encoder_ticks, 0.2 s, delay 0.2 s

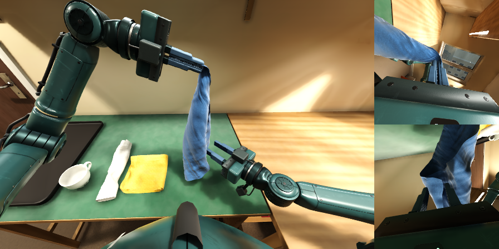R joints 42 66 -81 137 137 30 -81, 407 -91 960, 73 67 -11, -67 74 1, 40. L joints 72 27 -36 107 105 -69 -103, 413 -22 1230, 0 -95 -32, 3 -32 95, 2. Torso joints 374. Base. Head 0 40. Camera 114 0 1311, 77 0 -64, 0 -100 0
2528,2801,1132,3601,3609,2384,1131,40,2867,2355,1639,3264,3242,1264,876,2,374,0,0,2048,2048,2503

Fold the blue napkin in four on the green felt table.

2542,2783,1127,3590,3629,2387,1117,40,2867,2354,1639,3264,3242,1264,876,0,374,0,0,2048,2048,2503
